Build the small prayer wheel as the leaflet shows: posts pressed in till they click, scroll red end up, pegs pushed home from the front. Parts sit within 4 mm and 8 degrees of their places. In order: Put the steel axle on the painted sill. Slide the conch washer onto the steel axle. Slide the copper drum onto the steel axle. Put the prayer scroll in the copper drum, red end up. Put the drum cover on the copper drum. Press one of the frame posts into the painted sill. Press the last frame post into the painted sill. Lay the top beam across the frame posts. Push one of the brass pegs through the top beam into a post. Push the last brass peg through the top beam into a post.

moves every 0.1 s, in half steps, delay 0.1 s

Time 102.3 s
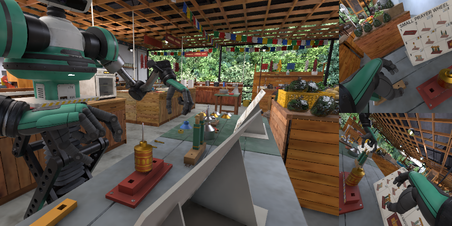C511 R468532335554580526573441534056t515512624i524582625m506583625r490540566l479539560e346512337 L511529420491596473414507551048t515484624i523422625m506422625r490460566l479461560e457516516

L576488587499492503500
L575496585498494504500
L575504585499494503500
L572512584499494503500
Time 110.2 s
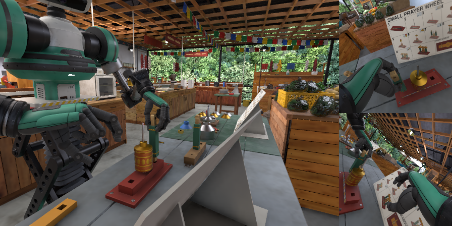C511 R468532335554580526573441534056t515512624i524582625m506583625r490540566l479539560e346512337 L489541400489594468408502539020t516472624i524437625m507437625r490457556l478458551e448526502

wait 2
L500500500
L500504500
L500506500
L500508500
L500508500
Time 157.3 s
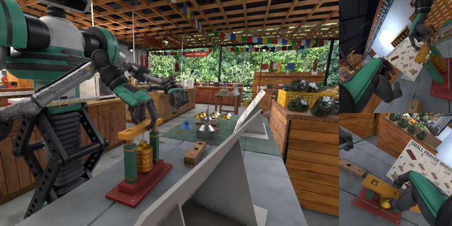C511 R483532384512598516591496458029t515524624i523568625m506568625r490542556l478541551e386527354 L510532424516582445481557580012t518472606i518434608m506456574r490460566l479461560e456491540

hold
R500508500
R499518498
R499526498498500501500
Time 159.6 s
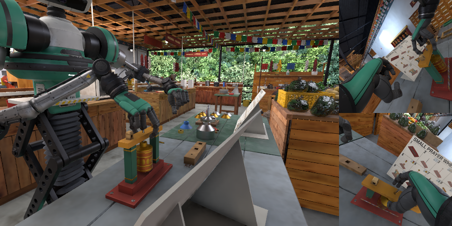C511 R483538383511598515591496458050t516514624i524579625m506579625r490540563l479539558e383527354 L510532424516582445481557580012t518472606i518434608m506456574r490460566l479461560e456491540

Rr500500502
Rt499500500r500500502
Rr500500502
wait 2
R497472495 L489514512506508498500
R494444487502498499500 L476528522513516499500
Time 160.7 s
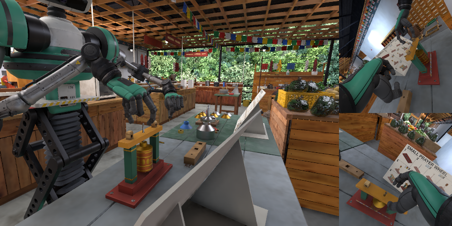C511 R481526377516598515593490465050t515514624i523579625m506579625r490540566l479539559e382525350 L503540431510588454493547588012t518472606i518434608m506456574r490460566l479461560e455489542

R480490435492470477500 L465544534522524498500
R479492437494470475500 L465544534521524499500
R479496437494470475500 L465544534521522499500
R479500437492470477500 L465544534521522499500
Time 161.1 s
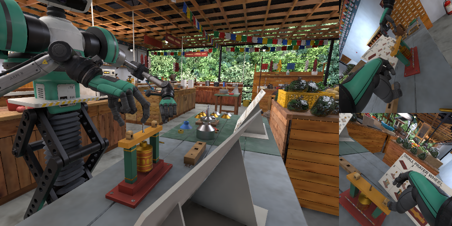C511 R477524364528595515595474485050t515514624i523579625m506579625r490540566l479539559e367520340 L496549438505594466509533594012t518472606i518434608m506456574r490460566l479461560e454487543

R481508436492472477500 L465542534522524498500
R481510436495472477500 L465544534522524498500
R482514438495470477500 L465544534522522498500
R482518438492470477500 L464544532521522499500
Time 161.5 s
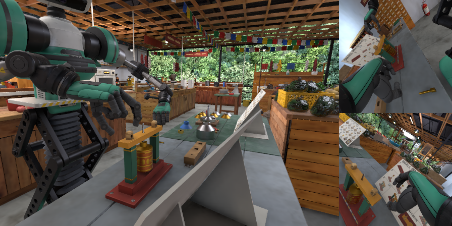C511 R474525352540590517591459506050t515514624i523579625m506579625r490540566l479539559e352510333 L489558445502598480524519595012t518472606i518434608m506456574r490460566l479461560e454487543

R482522438492472477500 L464544532521522499500
R482522438495472477500 L465542531521522499500
R482520442495472477500 L471536528519520497500
R486518452494474480500 L476528522515516498500
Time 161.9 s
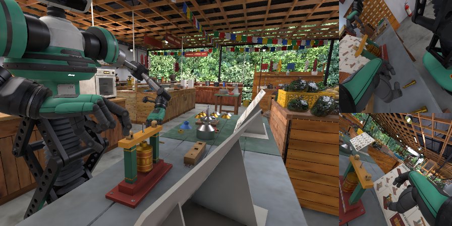C511 R471529339550584522580446525050t515514624i523579625m506579625r490540566l479539559e345501328 L481567452501600493539506592012t518472606i518434608m506456574r490460566l479461560e454488543

R491512470496484486500 L487518513509508499500
hold
hold
L500498500
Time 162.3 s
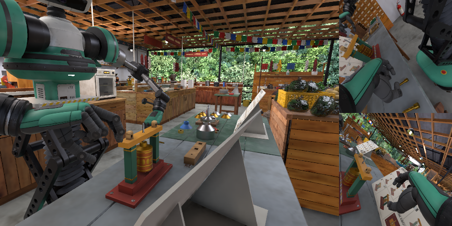C511 R470531334554580525573440534050t515514624i523579625m506579625r490540566l479539559e346509334 L479570455502600499543500590012t518472606i518434608m506456574r490460566l479461560e454489542

hold
hold
L497518502499504503500
L492538505499506503500
L488550507499506503500
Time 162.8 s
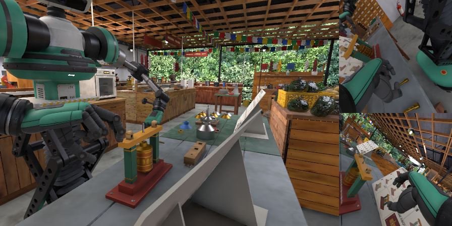C511 R470531334554580525573440534050t515514624i523579625m506579625r490540566l479539559e346509334 L479571455501600499544501590012t518472606i518434608m506456574r490460566l479461560e454489542

L490546506
L490536504
L492528503500500500500e501508494
hold
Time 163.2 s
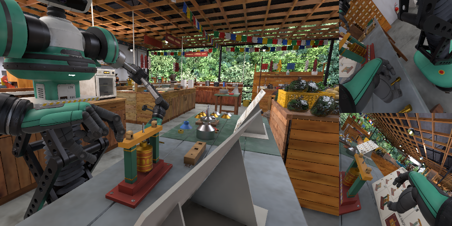C511 R470531334554580525573441534050t515514624i523579625m506579625r490540566l479539559e346509333 L477580456500600498547502589012t518472606i518434608m506456574r490460566l479461560e453494540

hold
L500500500
L500500500
hold
L500500500
L500504500
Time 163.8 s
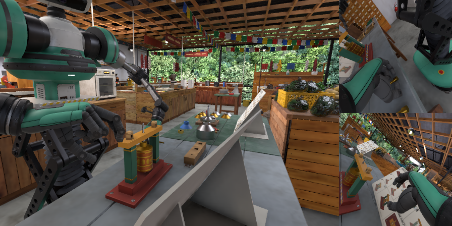C511 R470531334554580525573441534050t515514624i523579625m506579625r490540566l479539559e346509333 L476582456500600498546502589012t518472606i518434608m506456574r490460566l479461560e454495540

L500508500
L500510500
L500510500
L500498500
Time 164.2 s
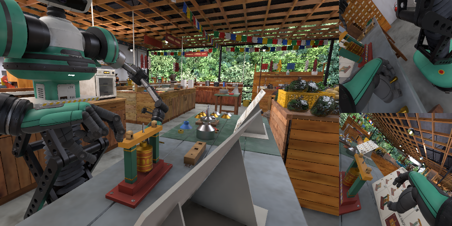C511 R470531334554580525573441534050t515514624i523579625m506579625r490540566l479539559e346509333 L476583456500600498547502588011t518472606i518435607m506456574r490460566l479461560e453495539

Li499499501
hold
hold
hold
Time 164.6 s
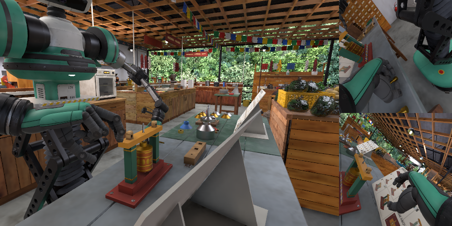C511 R470531334554580525573441534050t515514624i523579625m506579625r490540566l479539559e346509333 L476583456500600498547502589012t518472606i517434608m506456574r490460566l479461560e453495540

hold
Lt500495500i501505500
hold
Li501505500
L501500502t500498500i500505500
Li500505500
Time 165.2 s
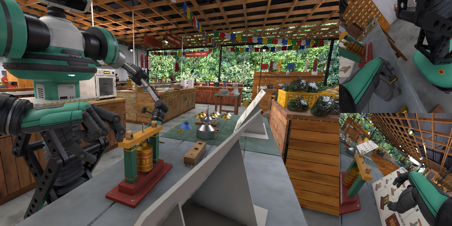C511 R470531334554580525573441534050t515514624i523579625m506579625r490540566l479539559e346509333 L476583456500600498546502589005t518467606i518439608m506456574r490460566l479461560e453495540

Lt500498500i500505500
Lt500500499i500501500
L500502500t500499499i500502499m500500499r500500499l500500499
Lt501497497i501504497m500500497r500500497l500500497
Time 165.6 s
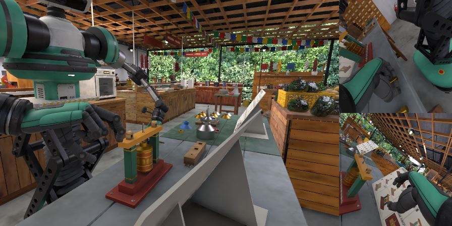C511 R470531334554580525573441534050t515514624i523579625m506579625r490540566l479539559e346509333 L477583456500600498546502589002t517467607i518442608m506456574r490460566l479461560e453495540

Lt501495498i501505497l501500497
Lm500500497r500500497
Lt500495498i501506498m500500497r500500497l501499497
L500502500m500500497r500500497
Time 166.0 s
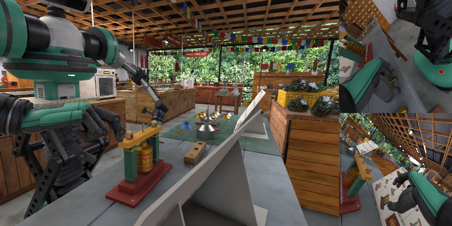C511 R470531334554580525573441534050t515514624i523579625m506579625r490540566l479539559e346509333 L477583456500600498547502589001t518466606i519443607m506456571r490460563l479461557e453495539

Lt500494498m500500497r500500497
L500504500m500500497r500500497l500500498
hold
Lm500500497r500499497l500500498
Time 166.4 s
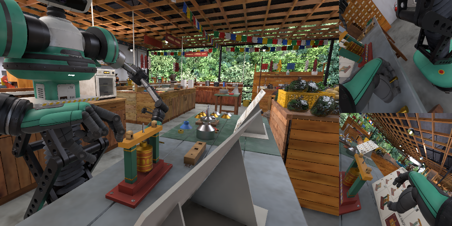C511 R470531334554580525573440534050t515514624i523579625m506579625r490540566l479539559e346509333 L477583456500600498546502589000t517466606i519444607m506456567r490460560l479460554e453495539

hold
hold
L500486500m500499498r499499499l500499499
L499470498
L496454483
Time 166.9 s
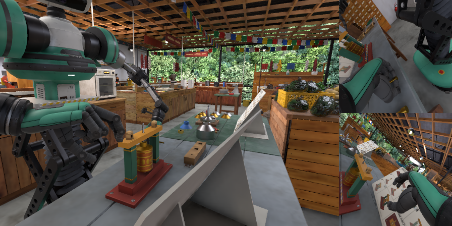C511 R470531334554580525573441534050t515514624i523579625m506579625r490540566l479539559e346509333 L476582456500600498546502589001t517466606i519444608m506456564r490459557l479460552e453495540

L490446466t501494497r500498499l500499499
L485442436499498503500
L478442412500498504500
L475444397502498503500
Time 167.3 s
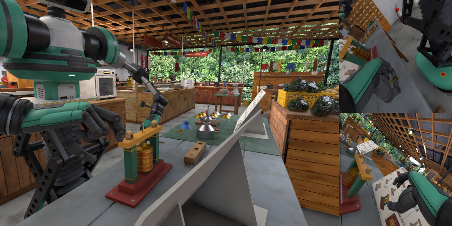C511 R470531334554580525573441534050t515514624i523579625m506579625r490540566l479539559e346509333 L475572450500600498546502589001t517465606i519444608m506455563r490457556l478458551e455493540

L474442396501498502500
L475442397501498502500
L475442397499498503500
L475444397500498504500
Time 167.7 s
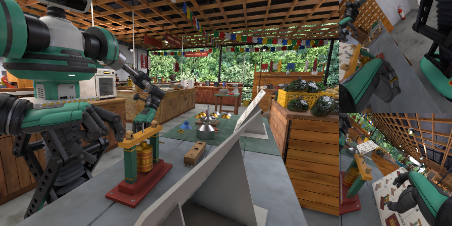C511 R470531334554580525573441534050t515514624i523579625m506579625r490540566l479539559e346509333 L470561429498600499545502589001t517465606i519444608m506455563r490457556l478458551e460502529

L475444397
L477442396501498502500
L474442396501498502500
L474442396501498502500
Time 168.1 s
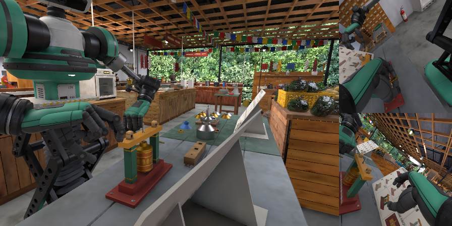C511 R470531334554580525573441534050t515514624i523579625m506579625r490540566l479539559e346509333 L465550409496600500544502590001t517465606i519444608m506455563r490457556l478458551e466510511

L473444398499498503500
L475450397499498503500
L475462400
L479482414501498502500
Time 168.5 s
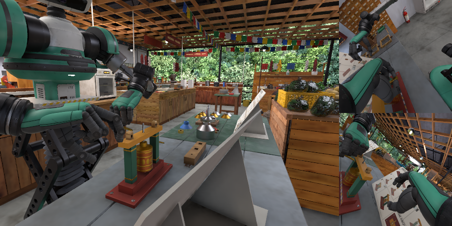C511 R470531334554580525573441534050t515514624i523579625m506579625r490540566l479539559e346509333 L461539388494600501543502590001t517465606i519444608m506455563r490457556l478458551e471511489

L484502434
L491508463
L496504486
hold
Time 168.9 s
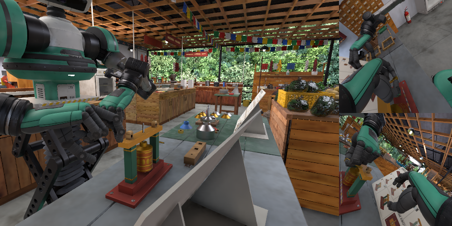C511 R470531334554580525573441534050t515514624i523579625m506579625r490540566l479539559e346509333 L457538374493600502542501591001t517465606i519444608m506455563r490457556l478458551e471510475

hold
hold
L510494496505496511500
L517488494511494521500
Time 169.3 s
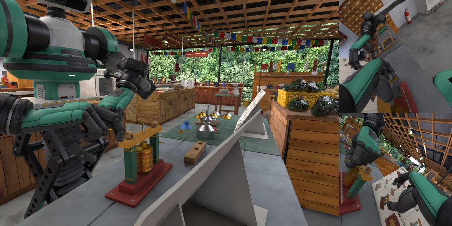C511 R470531334554580525573441534050t515514624i523579625m506579625r490540566l479539559e346509333 L457538374493600501542502591001t517465606i519444608m506455563r490457556l478458551e471510475

L522488493511494521500
L517492494507496515500
L513498494503498508500
L508500495
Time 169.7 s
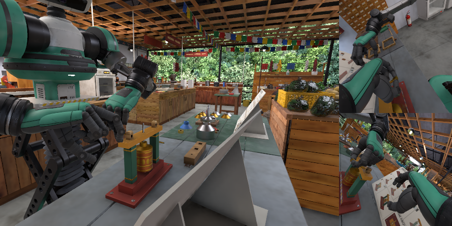C511 R470531334554580525573441534050t515514624i523579625m506579625r490540566l479539559e346509333 L460536373480598507538501592001t517465606i519444608m506455563r490457556l478458551e471509471

L508502497
L508500497
hold
hold
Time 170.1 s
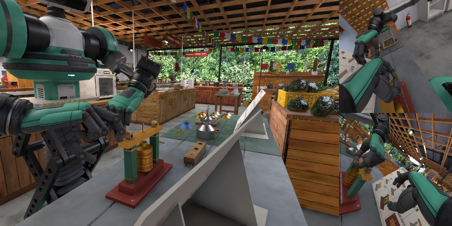C511 R470531334554580525573441534050t515514624i523579625m506579625r490540566l479539559e346509333 L462536372479597507538501592001t517465606i519444608m506455563r490457556l478458551e471508470

L500500500
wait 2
L500502500498500494500t502495498i501506497
L502504499494500487500
L502508499492500484500
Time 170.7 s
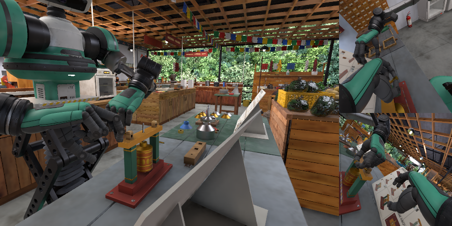C511 R470531334554580525573441534050t515514624i523579625m506579625r490540566l479539559e346509333 L462536371480598507538501592001t518465606i519444608m506455563r490457556l478458551e471508470

L502508499492500484500
L502508499492500484500
L503508501492500484500
L504508500491500482500
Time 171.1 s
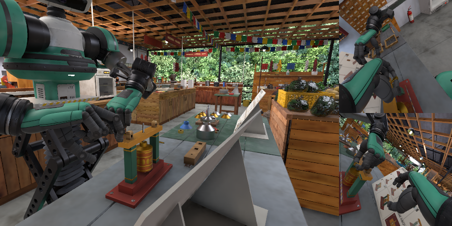C511 R470531334554580525573441534050t515514624i523579625m506579625r490540566l479539559e346509333 L463538371491600502538502592001t518466606i519444608m506455563r490457556l478458551e471509472

L508508497491500482500
L513504494493500485500
L519504493495498489500
L521500489
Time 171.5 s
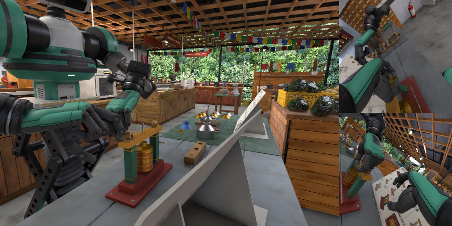C511 R470531334554580525573441534050t515514624i523579625m506579625r490540566l479539559e346509333 L465540370503600496539502592001t518466606i519444608m506455563r490457556l478458551e471510475

L524500489498500497500
L524498489
L521500492
L515500493
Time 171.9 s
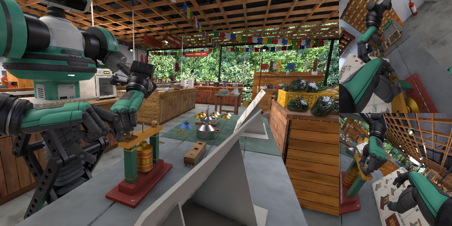C511 R470531334554580525573441534050t515514624i523579625m506579625r490540566l479539559e346509333 L470540368506600495538503592001t518466606i519444608m506455563r490457556l478458551e472509473

L511500495
hold
L503498498
hold
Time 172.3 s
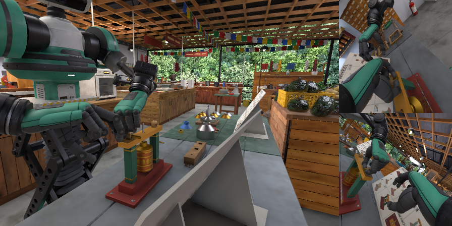C511 R469531334554580525573440534050t515514624i523579625m506579625r490540566l479539559e346509333 L472540367506600495538503592001t519466606i519444608m506455563r490457556l478458551e472508472

hold
hold
L500500500
hold
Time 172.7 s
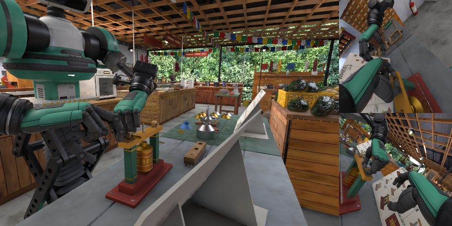C511 R469531334554580525573441534050t515514624i523579625m506579625r490540566l479539559e346509333 L472540367506600495538503592001t519466606i519444608m506455563r490457556l478458551e472508472

hold
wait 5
Lt500496498i501504498
Lt500499499i500501499
Lt500501500i500499500
